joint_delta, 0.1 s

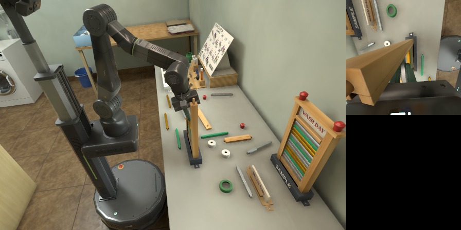R joints 24 21 90 7 57 -117, 471 -231 242, 23 0 -97, -97 0 -23, 14. Torso joints 444. Base. Camera 361 -923 814, 3 79 -62, 99 -11 -9

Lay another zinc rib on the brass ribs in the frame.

R500534537507429490486 B500500500
